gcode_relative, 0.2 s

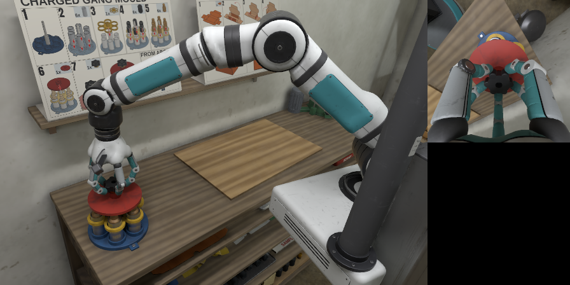R 406 550 166, -1 0 -100, 98 19 -1, 45, tips 0 -32 146, 31 -10 146, 18 26 146, -17 22 145, -29 -10 146. Base. Camera -305 629 723, 76 -40 -52, -42 -90 7

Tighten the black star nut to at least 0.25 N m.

G91 G1 X0.0 Y0.0 Z0.0 A-0.1 B0.0 C-4.4 S29.8
